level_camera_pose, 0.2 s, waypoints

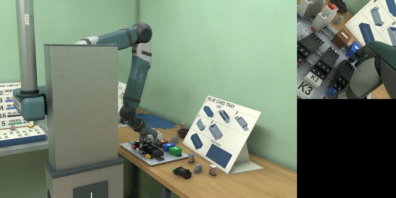R 16 519 1404, 6 100 3, 86 -7 50, 53, tips 15 -1 124, 16 90 125, 6 45 63. Base. Camera 556, 0 19 98, 100 -2 0
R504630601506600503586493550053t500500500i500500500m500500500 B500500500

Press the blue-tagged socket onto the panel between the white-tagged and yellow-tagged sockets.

R504632601506600503586494550039t503543495i503459493 B499500500
